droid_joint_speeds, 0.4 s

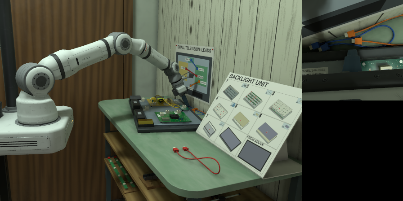R joints -33 66 52 -21 42 -134, 768 394 33, 44 0 -90, 1 -100 0, 0. Torso joints 524. Base. Camera 330 -1092 426, 15 96 -24, 99 -15 2

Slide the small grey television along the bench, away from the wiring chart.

[-0.03, -0.05, 0.11, -0.01, -0.05, 0.01, 1.00, -0.001, 0.000, 0.000, 0.000]
